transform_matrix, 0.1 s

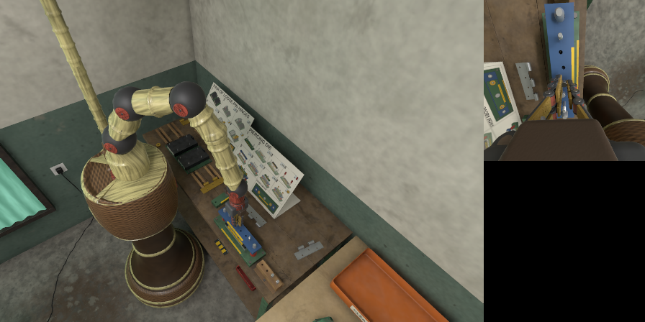R 396 -329 954, 0 0 -100, -98 -22 0, 10. Base. Camera 113 -937 2173, 29 58 -76, 91 -41 3
matrix: 0.218 -0.976 0.000 0.396 -0.976 -0.218 0.000 -0.329 0.000 0.000 -1.000 0.954; gripper: 0.010
base: 0.000 0.000 0.000

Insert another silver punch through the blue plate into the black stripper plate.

matrix: 0.218 -0.976 0.001 0.396 -0.976 -0.218 -0.003 -0.330 0.003 -0.001 -1.000 0.948; gripper: 0.000
